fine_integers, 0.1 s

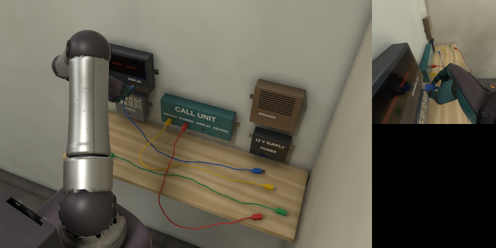R 555 316 224, 70 -2 -71, -7 -100 -4, 5, tips 16 33 124, 15 62 126, 7 45 65, -10 42 57, -22 42 52. Base. Camera -195 -396 990, 63 39 -67, 53 -85 1
55498,31634,22374,-28978,1218,-11890,547,1600,3266,12401,1543,6154,12562,671,4472,6455,-984,4216,5697,-2197,4158,5201,0,0,0

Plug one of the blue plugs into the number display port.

56035,31732,22153,-30015,1143,-11083,0,1651,3819,12263,1619,5570,12417,667,4480,6479,-992,4214,5689,-2095,4074,5189,-4,1,0
